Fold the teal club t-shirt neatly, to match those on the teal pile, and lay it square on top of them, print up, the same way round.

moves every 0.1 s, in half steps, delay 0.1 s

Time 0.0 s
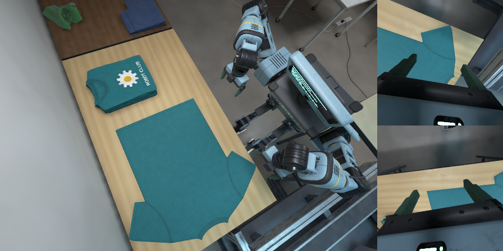C570 R575699373500600499556500417110e594649448 L603691273500600500556500417110e673662254

hold
E495510
E482535
E465566
E454588
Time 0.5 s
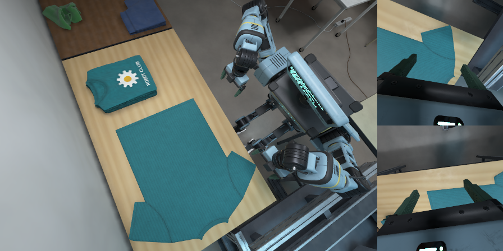C570 R575699373500600499556500417110e594649448 L603691273500600500556500417110e673662254

E453589
E465567
hold
hold
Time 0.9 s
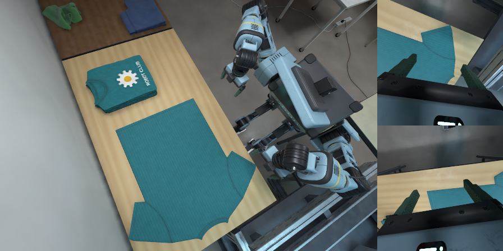C570 R575699373500600499556500417110e594649448 L603691273500600500556500417110e673662254

hold
hold
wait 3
E504490
E514465
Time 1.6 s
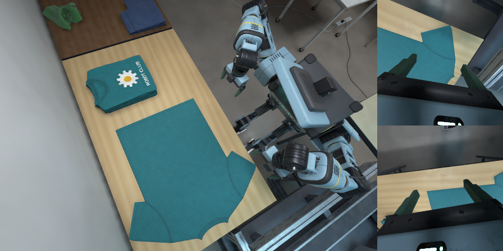C570 R575699373500600499556500417110e594649448 L603691273500600500556500417110e673662254

E525437
E532420
E529426
E519451
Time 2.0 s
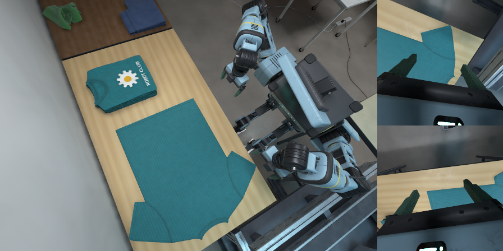C570 R575699373500600499556500417110e594649448 L603691273500600500556500417110e673662254

hold
hold
hold
hold
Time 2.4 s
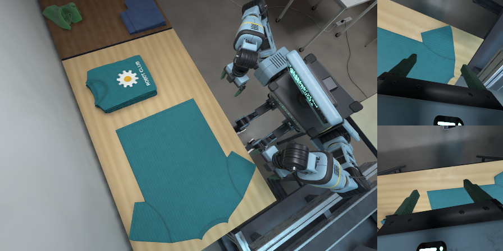C570 R575699373500600499556500417110e594649448 L603691273500600500556500417110e673662254

hold
hold
R489506500500500500497 L504508502500500500497
R478514499500502500492 L507518503500502500492
R467522496 L512528503
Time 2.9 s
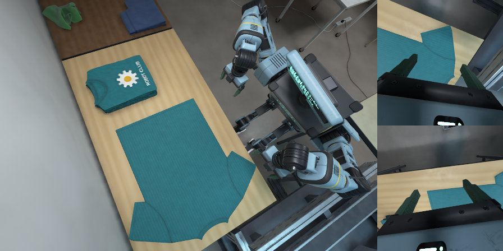C570 R573700373500600499556500417102e594649448 L604692273500600500556500417102e674662254

R456526496500502500492 L513536506500502500492
R446534494500502500500 L517548507500502500500
R439542495500504500491 L518556508500504500491
R437546495500504500500 L521560507500504500500e519520476
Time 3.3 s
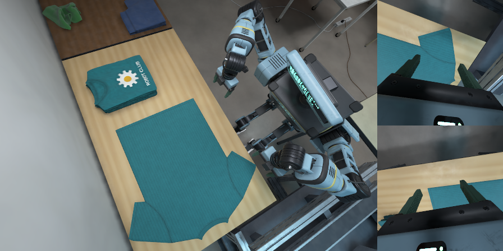C570 R563706373500600500554500416087e590651446 L607701274500600500554500416087e676666249

R440546494500504500492 L521560507500504500492
R445548496500504500500 L519560506500504500500
R449550497499504502491 L517560507501504498491
R452550495499504502500 L515560506501504498500
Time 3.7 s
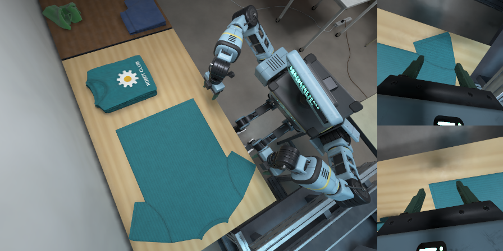C570 R551717372501600500552500414070e584655441 L611714276500600500551500414070e680671244

R458550497500504500492 L513558506500504500492
R462550497500504500500 L514558504500504500500e511522485
R467550496499504502491 L512558503500504500491e510520487
R473550497500504500500 L509558504500504500500e505522489
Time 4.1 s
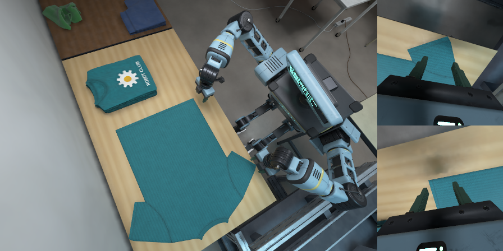C570 R541728371500600500549500413053e580660438 L614726277500600500549500413053e682676241

R477550499500504500500 L507558503500504500500e502524490
R481550498 L506554502e499526491
R487548499500502500500 L506550502e501522492
R492542499 L504542502e498520495
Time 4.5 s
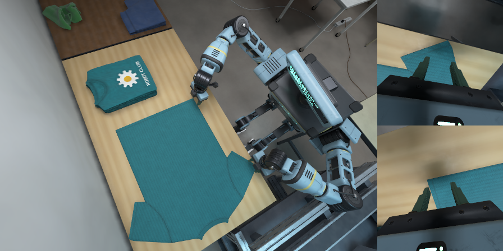C570 R537738371500600500547500412051e576664435 L616738277500600500547500412051e682682239

R496534500 L502536501e497516497
R497526501 L500526500e499510497
R500518500 L500518500
L500510500
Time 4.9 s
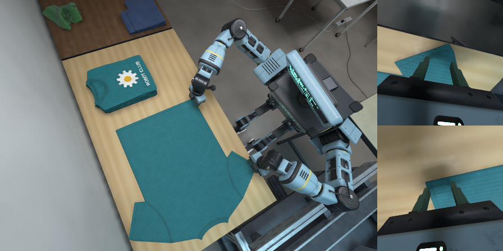C570 R536746371500600500547500412051e574667433 L616746277500600500547500412051e682685238

hold
R500500500
hold
R500502500
R500504500 L500502500
R500506500 L500506500
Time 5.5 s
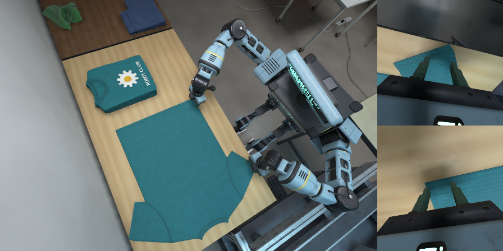C570 R536746371500600500547500412051e574667433 L616746278500600500547500412051e682685238

R500510500 L502510501
R500512500 L503512499
R500512500 L501512498
R500510500 L500510500
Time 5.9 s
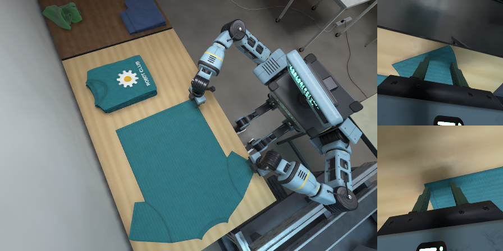C570 R536748371500600500547500412051e573668433 L616748278500600500547500412051e682686237

R499512502 L500510500
R501512503 L502512501502502501500
R502512501499500502500 L503512499
R501512498499500502497 L501512498500500500497
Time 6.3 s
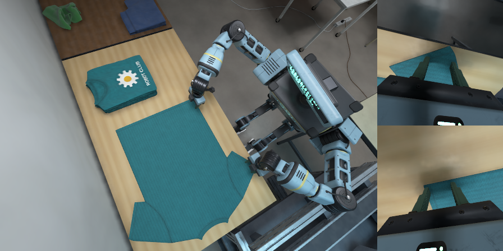C570 R536750371500600500547500412051e573668433 L616750277500600500547500412051e682688237

R500500500 L500500500500500500496
R500500500501500498490
R500502500501500498505
R500500500500500500510
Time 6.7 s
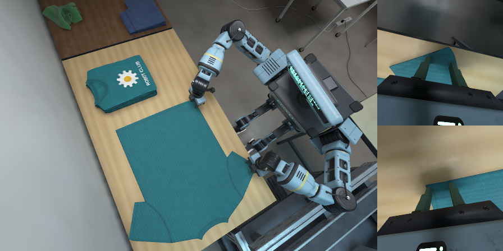C570 R536751371500600500547500412040e573668433 L616751277499600501546501411047e682688237

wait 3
R500502500 L500502500
R500504500 L500504500
R500506500 L500506500
hold
R500506500
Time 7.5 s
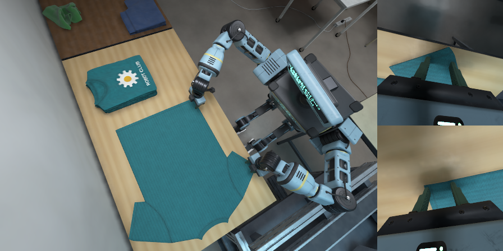C570 R536751371499600500547500412050e573668433 L616751277499600500546501411047e682688237

R500508500501500498492 L500506500501500498493
R501508498 L499506502
R502506494500500500490 L498506504501500498490
R503508493 L496506505
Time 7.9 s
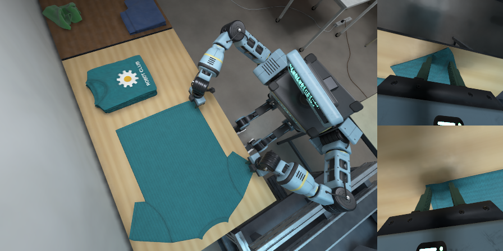C570 R536751371499600500547500412037e573668432 L616751278500600501546501411036e682688237

R503508493500500500494 L495506507500500500492
R505506493 L497506507
R505506493499500497493 L497506507500500500495
R505508493 L495506507
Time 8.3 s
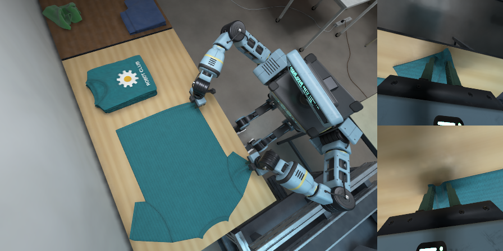C570 R537751369499600500547501412024e573668432 L616751279500600501546501411024e681688237

R503508493501500498494 L495506507500500500494
R505506493 L497506507
R505506493501500498494 L497506507501500498495
R505506493 L495506507
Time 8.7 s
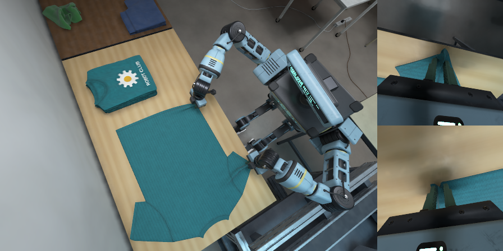C570 R538751368499600500547501412013e573668430 L615751280499600501546501411013e680688238

R503508493500500500494 L495506507500500500494
R504508491500500500494 L497506507500500500494
R506506492 L497506507
R505506493
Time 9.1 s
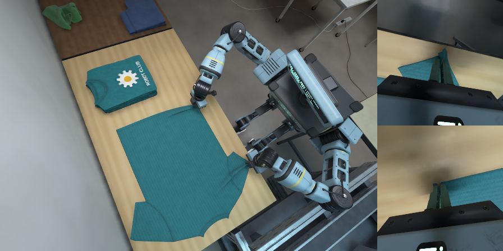C570 R538751367499600500547501411005e573667429 L614751281500600500547500411005e678688238

L498506504
hold
hold
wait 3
Re495512507
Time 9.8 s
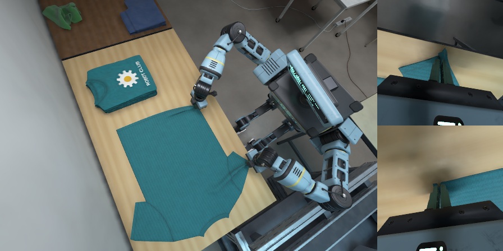C570 R539751366499600500546501411005e573667429 L614751282500600500546500411005e678688239

R501504498 L499504502
R502502501e495514511 L499502502
R502498501 L502498501
R504496502 L502496501
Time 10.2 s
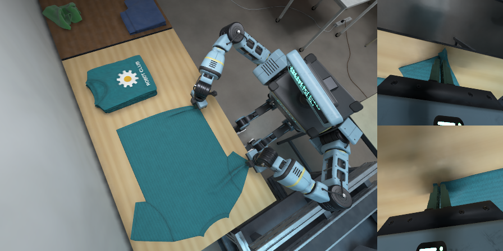C570 R539751366499600500547501412005e572669430 L614751282500600500546500411005e678688239

R504494502 L504494502
R506494502 L506494502
R509492504 L507492505
R511492505 L508492506
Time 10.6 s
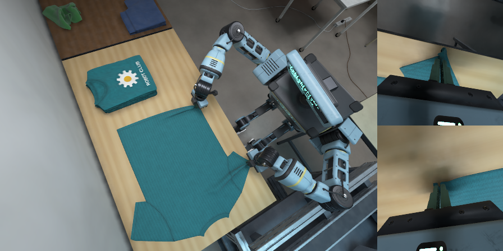C570 R540749367499600500547501412005e572669431 L615749283500600501546501411005e678688239

R510492507498500499500 L512492507
R512492507 L515492506
R516494509 L516494509
R518494510 L518494510
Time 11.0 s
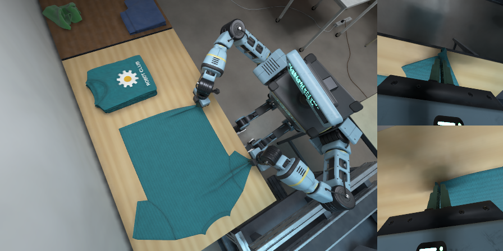C570 R542748368500600499547500412005e573668434 L618748284500600500546500411005e680687238

R519494511 L519494511
R520494513 L521494511
R522496514 L523496512
R525496513 L524496515
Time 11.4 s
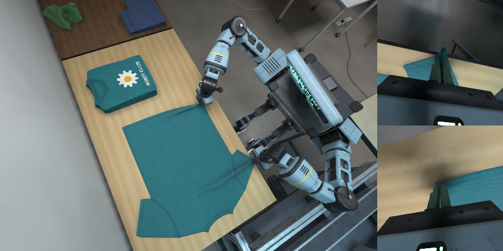C570 R547747370500600499547500412005e575668438 L622746286500600500546500411005e682686237

R527496514 L526496516
R528496516501500498500 L529496515e511486500
R530496517 L530496515e512490498
R531496518 L531498518e509492499
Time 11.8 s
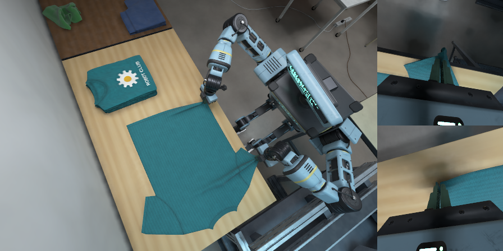C570 R553746373500600500547500412005e577667442 L628746289500600500547500411005e684684237

R535498520 L535498520e510498498
R537498520 L537498520e512496497
R539498521 L539498521
R539498521 L539498521
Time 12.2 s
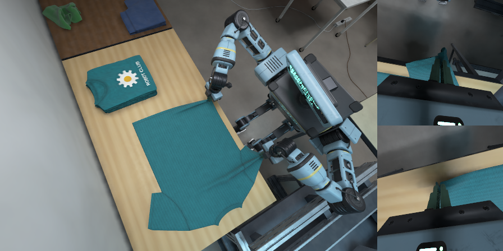C570 R560745377500600500547499412005e579667448 L635745293500600500546500411005e687683236

R538500523 L539500521
R537500520 L537500520
R533500519 L533500519
R530500517 L530500517
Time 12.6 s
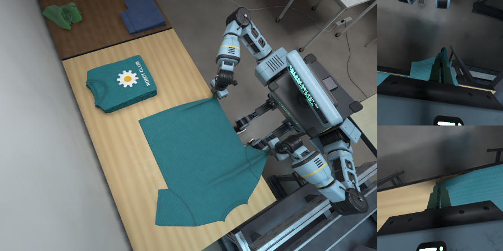C570 R568745382500600499547499412005e582668454 L644745298500600500546500411005e689683235

R526500516 L526500516
R523500512 L523500512
R518500510 L518500510
R514502508 L514500508
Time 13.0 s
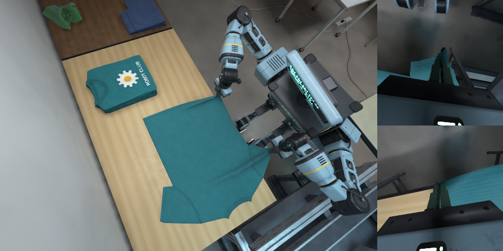C570 R574745385500600499547499412005e584670458 L649745301500600500546500411005e690682235

hold
hold
hold
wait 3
R500496500 L500494500501498498500
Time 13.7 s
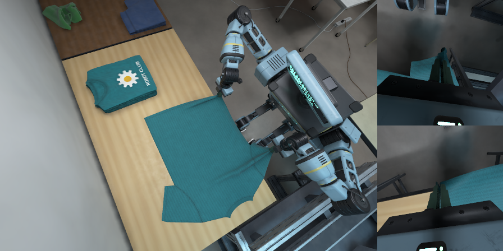C570 R575745385501600500547499412005e584670459 L650745301500600500546500411005e690682235

R498494499501500498500 L498486499
R496492498502500496500 L496478498502500496500e502484505
R496490498502500494500 L494474498
R495486496502500494500 L491468496502500494500
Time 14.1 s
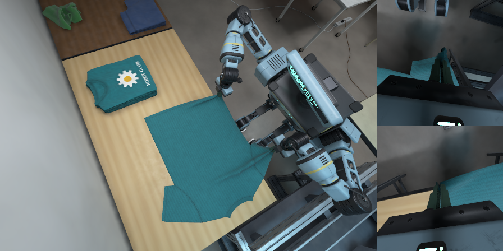C570 R574743385503600501547499412005e584669458 L650741301502600501547500412005e690679236

R493484495502498494500 L490462493503500493500
R492482494505500493500 L484454491503500493500
R489482495506500492500 L479450489505500493500
R485482494506500492500 L473450486506500492500
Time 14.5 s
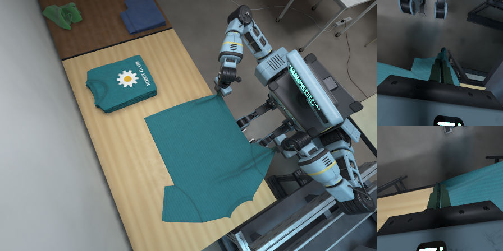C570 R573740384507600503547499412005e584667456 L647733300507600503547500412005e691677237

R484480491506500492500 L470450483504500491500
R484480491504500491500 L467452481504500491500
R484482491504500491500 L465454480504500491500e486484512
R481486489504500491500 L461458479504500491500
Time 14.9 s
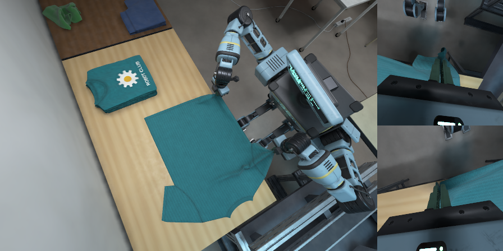C570 R570736383514599507547499412005e583665452 L640722296513599507547500412005e689675238

R481486489506500492500 L458460477504500491500
R480486487506500492500 L455464474504500491500
R480488487506500492500 L453468473504500491500
R479490489504500491500 L449472472504500491500
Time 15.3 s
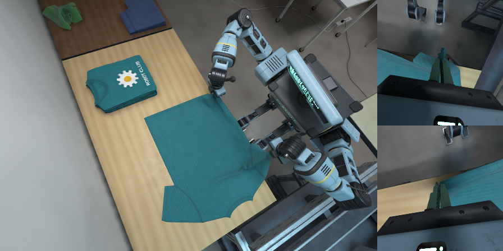C570 R565733380520597511547500412005e581663445 L631714291520597510547500412005e683673241

R477492488504500491500 L446476473506500492500
R477494488504500491500 L447480473506500492500e461496525
R478496486506500492500 L445484470504498491500
R478496486506500492500 L445486470503498493500
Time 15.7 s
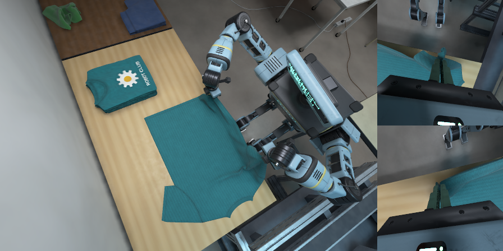C570 R560731378527595514547499412005e578662439 L619709285527595515547500412005e675673246

R476498485506500492500 L444492467503500493500
R477500488503500493500e484514471 L444496467503500493500e452492545
R479500489503500493500e482520475 L447500471504500491500e455474559
R480502491503500493500e484520476 L452502475503500493500e457470564
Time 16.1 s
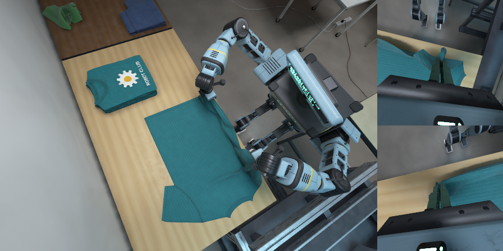C570 R555731375533593517547500412005e575664431 L607707278533593518548500412005e665673254

R482502490503500493500e486518477 L458504477502500494500e458474567
R486502492504500495500e489514480 L467504481502500496500e462480562
R490502493 L473504486501500498500e465486561
R493504497501500498500 L481506489499500497500e468492558
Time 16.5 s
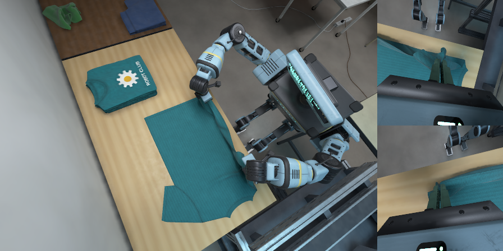C570 R552731373537591520547500412005e572667426 L599708274538590521548500412005e656668268

R493502497502500496500 L484504491e473496553
L490500493e482498538
L495500496e493500517
R500500500 Le498500504
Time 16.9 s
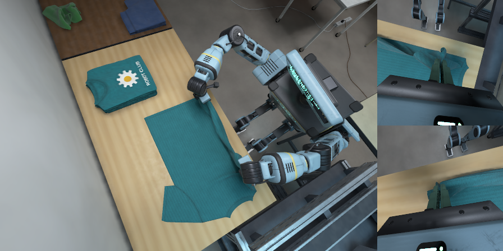C570 R551732373539590520547500412005e571668424 L596709272538590520548499412005e650667279

hold
hold
hold
hold
hold
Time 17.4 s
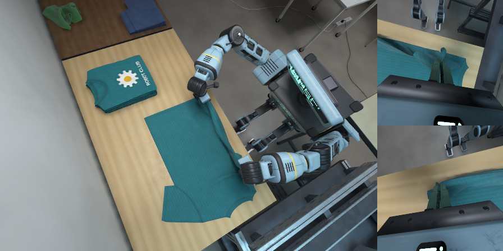C570 R551732373539590520547500412005e571668424 L596709272538590520548499412005e650667279

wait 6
R503500499
L503500499 B501500500
R504500500 L504498500 B503499499
R507500499500498500500 L507498499 B504498499
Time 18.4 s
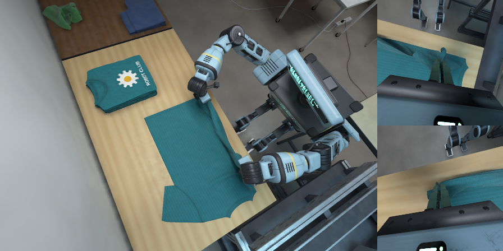C570 R551732372538590520547500412005e571668424 L596709272538590520548499412005e650667279

R509500499 L511500500 B505498498
R513500501 L514500502 B506498498
R515500500 L517498501 B507498498
R515500500 L519500502 B508498498
